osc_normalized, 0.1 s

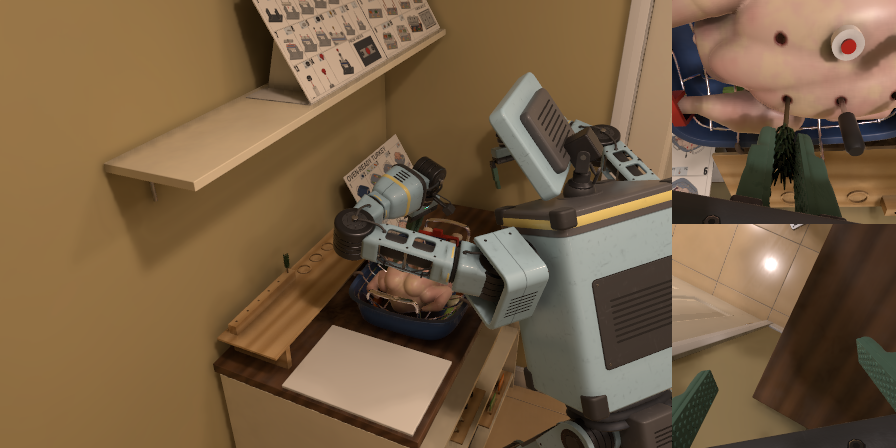R 593 -204 226, -27 -10 -96, 21 96 -16, 110. L 454 251 228, 26 11 -96, -35 94 1, 15. Base. Camera -855 936 1097, 82 -29 -49, -36 -93 -7

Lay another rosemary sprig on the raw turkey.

[0.000, 0.000, 0.000, 0.000, 0.000, 0.000, -1.00, -0.005, -0.002, -0.038, 0.000, 0.000, 0.000, 0.76, 0.000, 0.000, 0.000]
